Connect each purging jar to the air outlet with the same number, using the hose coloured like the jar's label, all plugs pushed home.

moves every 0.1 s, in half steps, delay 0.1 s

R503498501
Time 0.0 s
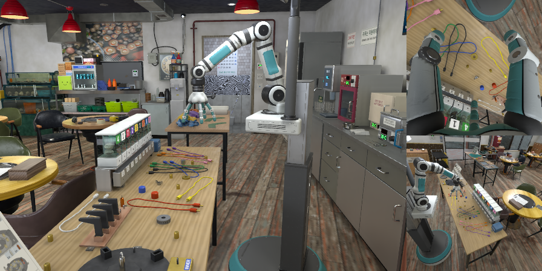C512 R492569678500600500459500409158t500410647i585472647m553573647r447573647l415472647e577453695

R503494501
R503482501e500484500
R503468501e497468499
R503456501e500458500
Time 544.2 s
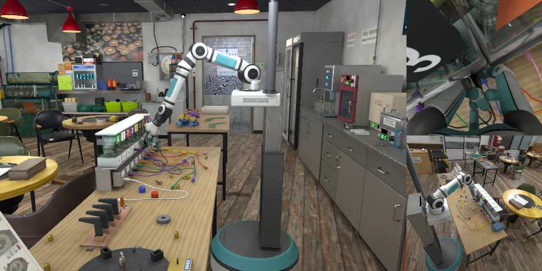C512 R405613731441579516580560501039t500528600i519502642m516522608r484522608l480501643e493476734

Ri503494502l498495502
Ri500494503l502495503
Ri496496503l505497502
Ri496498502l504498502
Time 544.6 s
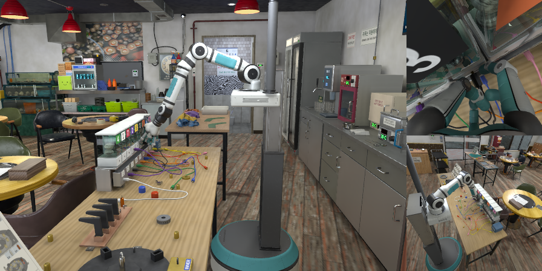C512 R405613730441579516580560501039t500528600i522495645m516522608r484522608l478495646e493476734

Ri497499501
Ri499499501
Rl502498501
Rl502497501
R505494503500502500500i499498500l502496500
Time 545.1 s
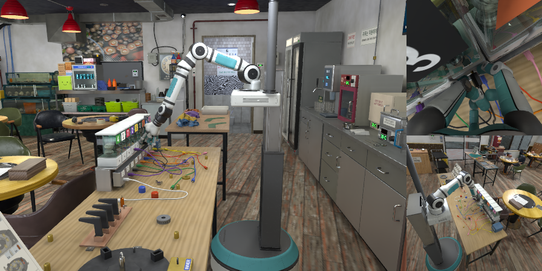C512 R405613730441579516580560501039t500528600i520494647m516522608r484522608l481495647e493476734

R521468500500510500500l501495500
R539442497500520500500l500496499
R541444496500530500500i500501500l499500500
R534462496499536498500l499503500
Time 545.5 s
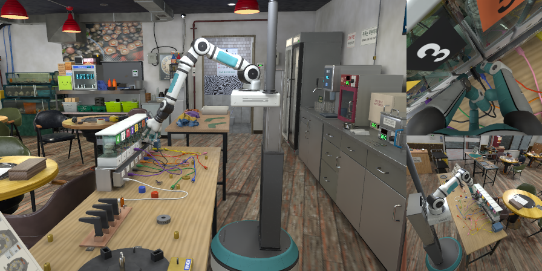C512 R411604730443579524579560490039t500528600i519493647m516522608r484522608l482490646e498468731

R529476498498538499500l499503500
R528480496498538499500
R528482496500538500500
R528484496500538500500
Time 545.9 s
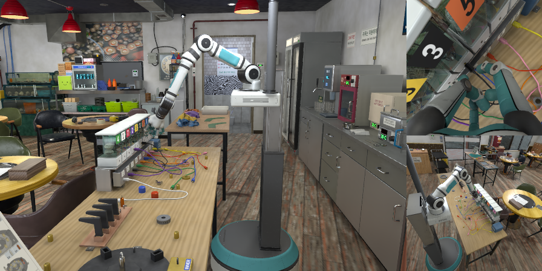C512 R416600729451580536575559470039t500528600i519494647m516522608r484522608l481493647e500466728

R529488498498538499500
R528488496498538499500
R530492495498538501500
R532494495498538501500
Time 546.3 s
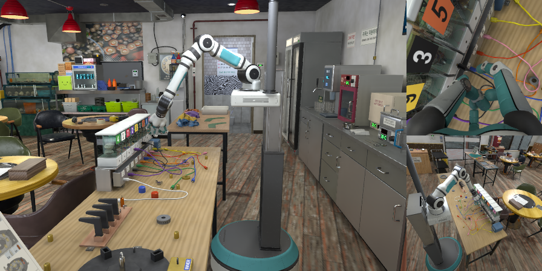C512 R422598728464580548563558449039t500528600i519494647m516522608r484522608l481493646e501466724

R530494497500538500500
R530496497500536500500
R530496497498536501500
R530496497498538501500
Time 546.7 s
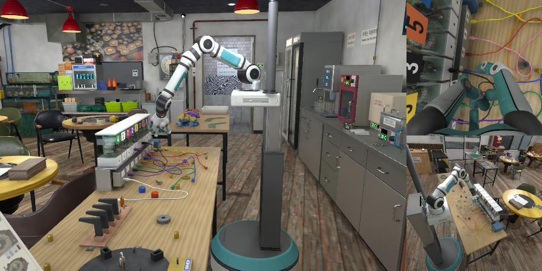C512 R429597727478581555546558433039t500528600i519494647m516522608r484522608l481493646e502468721

R530496497498538501500
R530496497498538501500
R530496497498538501500
R529496498498538501500
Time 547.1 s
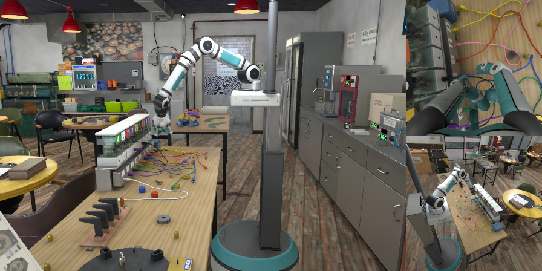C512 R437597726496581558521557421039t500528600i519494647m516522608r484522608l481493646e501470720

R530498497500538500500
R530498497500538500500
R530498497498536501500
R529496500499536502500
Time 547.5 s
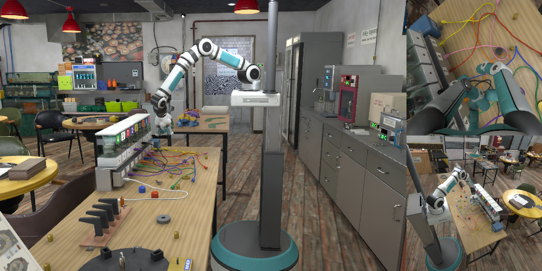C512 R443597725511582557500557418039t500528600i519494647m516522608r484522608l481493646e500471720

R531496499499538502500
R530498497498538501500
R530498497498538501500
R531498499500538500500
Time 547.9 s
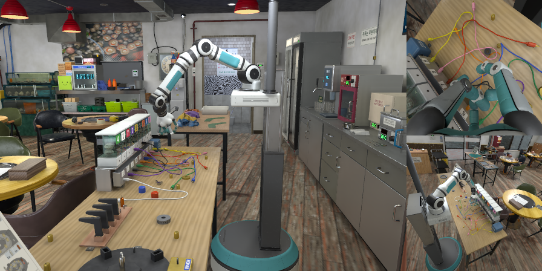C512 R449596724525582551476556421039t500528600i519494647m516522608r484522608l481493646e499472721

R531498499500538500500
R531498499499538502500
R533498498499538502500
R533498498500538500500
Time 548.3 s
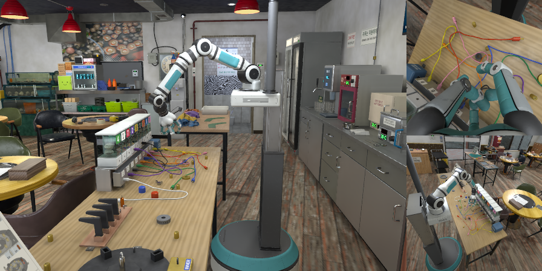C512 R457596722539583540451556433039t500528600i519494647m516522608r484522608l481493646e498471725

R531498499500538500500
R531500499499536502500
R531500499499536502500
R531500499500538500500
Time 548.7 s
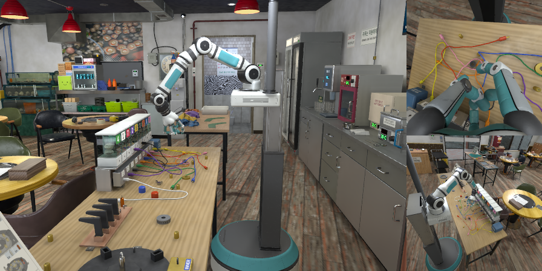C512 R463597721547583530436555447039t500528600i519494647m516522608r484522608l481493646e498469727

R531500499500538500500
R531502499501538502500
R531502499501538502500
R533502498501536502500
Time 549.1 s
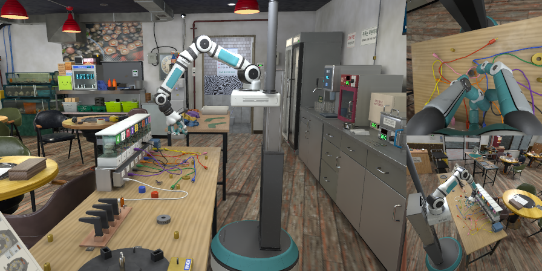C512 R470598720553584514421555471039t500528600i519494647m516522608r484522608l481493646e499466732

R533502498501536502500
R531504499500538500500
R531504499500538500500
R531504499501538502500
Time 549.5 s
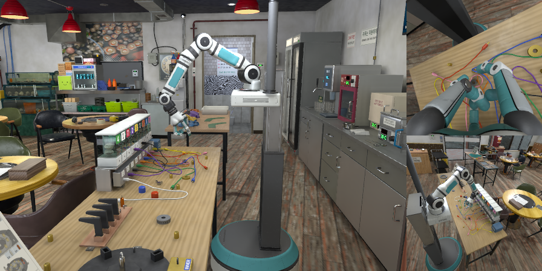C512 R477599719554584499416554495039t500528600i519494647m516522608r484522608l481493646e500462735

R533506498501538502500
R533508498500538500500
R531508499500536500500
R529510500501536502500
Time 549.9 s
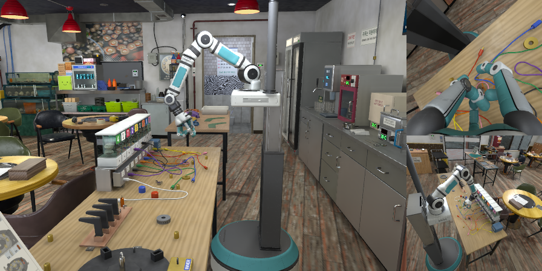C512 R484601718551584484418554519039t500528600i519494647m516522608r484522608l481493646e501459739

R529512500501538502500
R529514500502538499500
R527516500502538499500
R525520501501538502500
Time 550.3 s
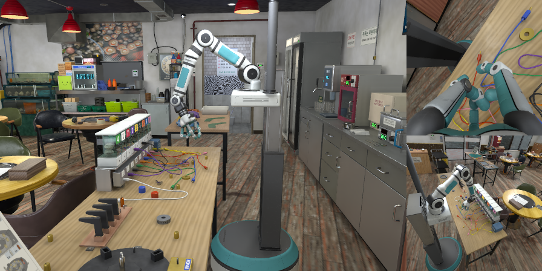C512 R489604717546585473425553540039t500528600i519494647m516522608r484522608l481493646e502458741

R523522501501536502500
R521524500500536500500
R516526499500538500500
R515526502502538499500
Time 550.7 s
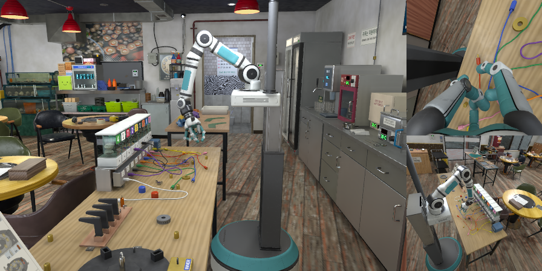C512 R493610716535585461442552562039t500528600i519494647m516522608r484522608l481493646e500459745

R513526502502536499500
R513528500500536500500
R513534500500536500500
R513542500502530501500
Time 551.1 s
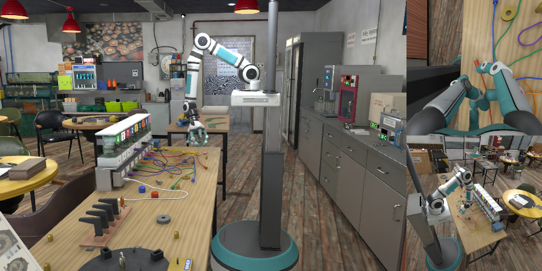C512 R495616716525585454459552575039t500528600i519494647m516522608r484522608l481493646e498461747

R513566500501518502500
R513588500
R509588502
R504570501500500500500
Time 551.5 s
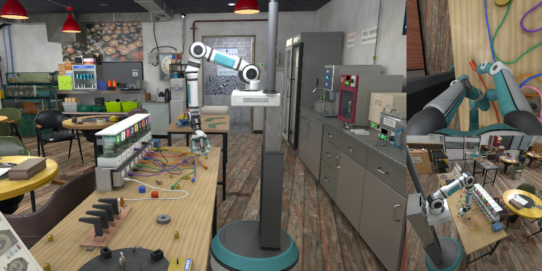C512 R497632716519586452468552579039t500528600i519494647m516522608r484522608l481493646e491474747

R504538501
hold
hold
hold
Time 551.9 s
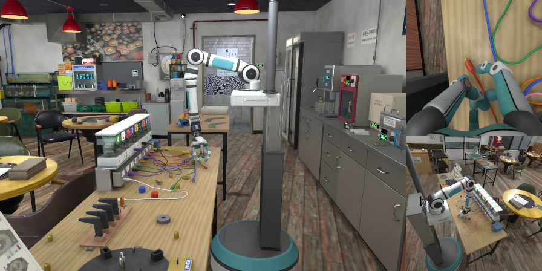C512 R497639715519586452468552579039t500528600i519494647m516522608r484522608l481493646e488484746

R501498502
R504500499t500499499
R519514486500504500500
R532528476500506500500t500500499
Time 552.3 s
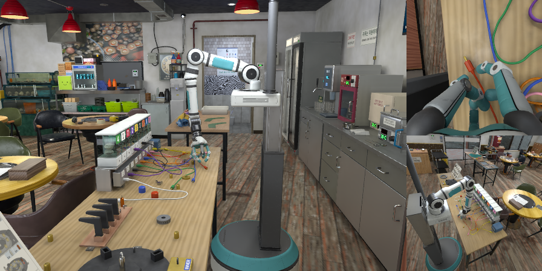C512 R498641714519586452469552580038t500527600i519494647m516522608r484522608l481493646e487485744

R526532482500506500500t500500499
R510528493
R502520501t500501500
R501512504t500501501
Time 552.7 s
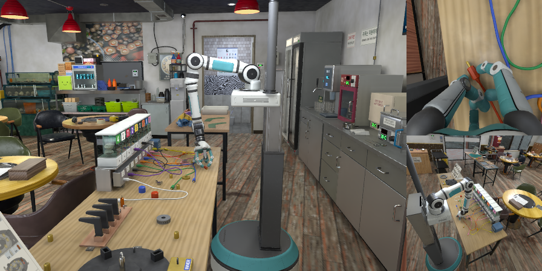C512 R501647711518586452471551581038t500527599i519494647m516522608r484522608l481493646e487490741

R501506502
Rt500500501
Rt500499499
Rt500499500
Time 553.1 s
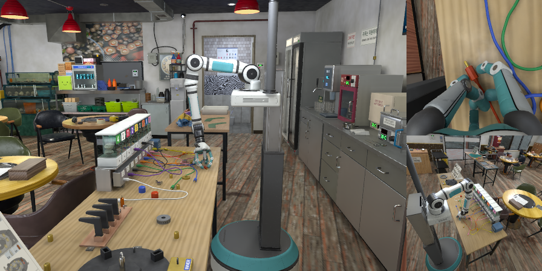C512 R501648711518586452471552581039t500528599i519494647m516522608r484522608l481493646e486493741

Rt500499499i497501500l503501500
Rt500500499i494502497l506502497
Ri494502497
R502498501i494502497l506502497
Rt500500501i494502497l506502497
